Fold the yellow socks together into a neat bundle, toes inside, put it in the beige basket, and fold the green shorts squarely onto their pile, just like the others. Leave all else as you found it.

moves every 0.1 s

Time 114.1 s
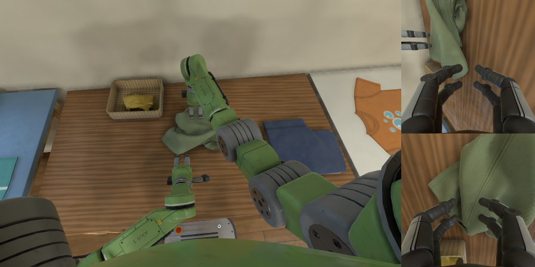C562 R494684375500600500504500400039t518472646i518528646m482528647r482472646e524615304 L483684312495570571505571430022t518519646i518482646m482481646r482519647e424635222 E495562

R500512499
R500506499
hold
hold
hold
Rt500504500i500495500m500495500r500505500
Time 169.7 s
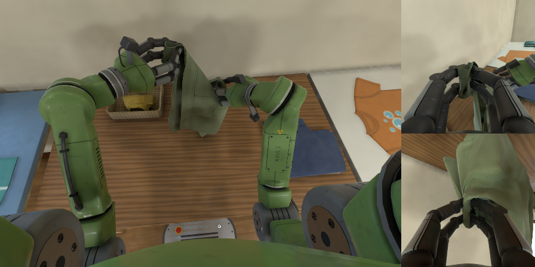C562 R518624354461564566420512441001t518491647i518508646m482507646r482490648e547637258 L483583347567517573569522431000t516507648i518492648m482493648r482510648e450611236 E495562

hold
hold
hold
hold
hold
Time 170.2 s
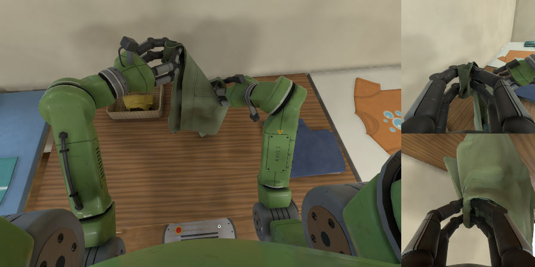C562 R518624354461564566420512441001t518491647i518508646m482507646r482490648e547637258 L483583347567517573569522431000t516507648i518492648m482493648r482510648e450611236 E495562

R500501499t500524485i500465476m500467477r500537475
Rt500506494i500486491m500488491r500515489
Rt500482500i500517500m500518500r500485498
Rt500473501i500530501m500531501r500472499
Rt500470501i500534501m500535502r500468500
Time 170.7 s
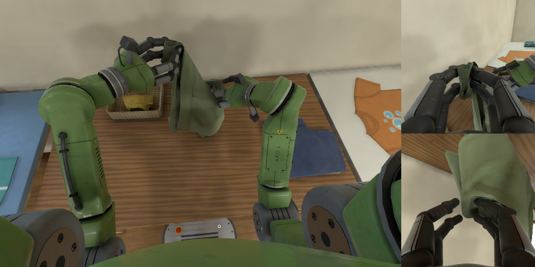C562 R518624354461564566420513441038t518471647i518525647m482525647r482475646e547637258 L483583347567517573569523431000t516507648i518492648m482493648r482509648e450611236 E495562

Rt500482500i500525500m500523501r500478501
Rt500495499i500509499m500508499r500492500 L500499498
Rt500501500i500500499
Rt500502500i500497500m500498500r500502500
R501498498
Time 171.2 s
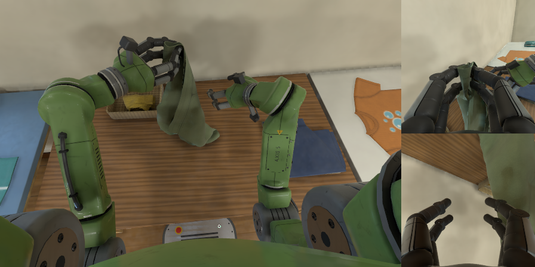C562 R518624354461564566420513441061t518461646i518539646m482539646r482461647e547637257 L483583347566517573569523432000t516507648i518492648m482493648r482509648e450611236 E495562

Rt500501500
R501498498
R500498497 Le500503502
R500498496
R502499496501502499500
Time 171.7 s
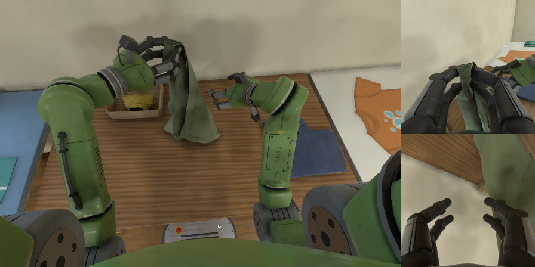C562 R518623354462564566420513441060t518462646i518538646m482538647r482462647e547637257 L483582347566517573569523432000t516507648i518492648m482493648r482509648e450612236 E495562

R504498494501504498500 L500496498
R507498491501504498500 L500495498501500499500
R510498489501504498500 L500493498
R513499488501505498500 L501492498
R516499486501505498500 L501490499
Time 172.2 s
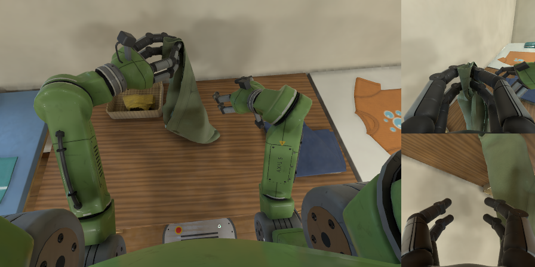C562 R523622350469564570416517448060t518462646i518538646m482538647r482462647e547637252 L483580347567516573569523432000t516507648i518492648m482493648r482509648e450611237 E495562

R519499484501505498500 L501490499501500499500
R521499482500505498500 L501489499
R522499480500504498500 L501487498
R524500479501504498500 L501486498501500499500
R526500479501505498500 L501485498
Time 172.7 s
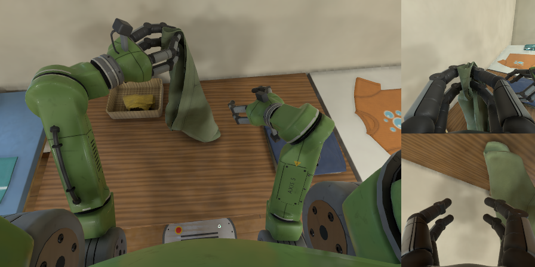C562 R536622339478564574413521456060t518462646i518538646m482538647r482462647e547637240 L484574347567514573570523432000t516507648i518492648m482493648r482509648e449612240 E495562

R526500479501505497500 L502485499
R522500481500504498500 L501487499
R517500485500503499500 L500491499
R511500491 L500494499
R505500496
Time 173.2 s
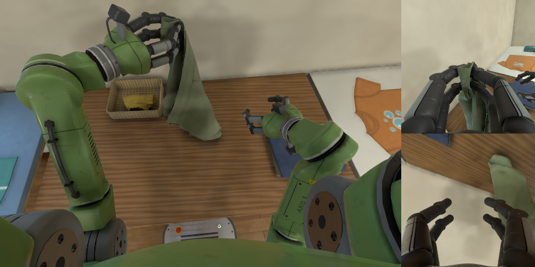C562 R545622332483564575411523461060t518462646i518538646m482538647r482462647e543636231 L484569347567514573570523432000t516507648i518492648m482493648r482509648e449611245 E495562

hold
hold
hold
R500499499
hold
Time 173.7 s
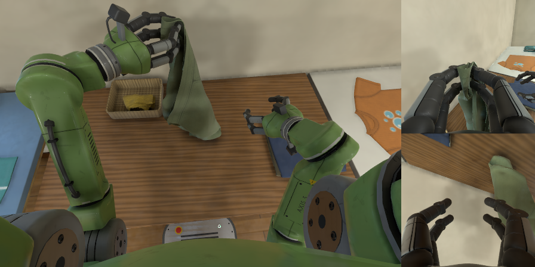C562 R545622332483564575411523461060t518462646i518538646m482538647r482462647e543636231 L484569347567514573570523432000t516507648i518492648m482493648r482509648e449612245 E495562

hold
hold
hold
hold
hold
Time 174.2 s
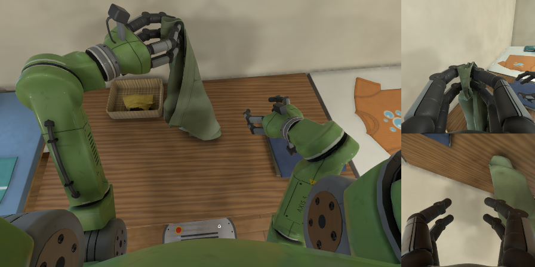C562 R545622332483564575411523461060t518462646i518538646m482538647r482462647e543636231 L484569347567514573570523432000t516507648i518492648m482493648r482509648e449611245 E495562

hold
hold
hold
hold
hold
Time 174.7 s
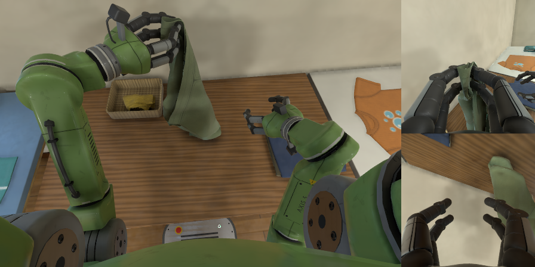C562 R545622332483564575411523461060t518462646i518538646m482538647r482462647e543636231 L484569347567514573570523432000t516507648i518492648m482493648r482509648e449612245 E495562

hold
hold
hold
hold
hold
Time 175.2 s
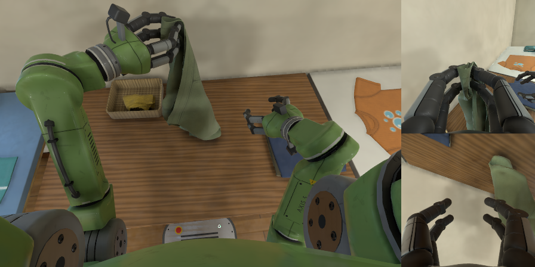C562 R545622332483564575411523461060t518462646i518538646m482538647r482462647e543636231 L484569347567514573570523432000t516507648i518492648m482493648r482509648e449612245 E495562

hold
hold
hold
Re501503503
Re502508508 Le500501502
hold
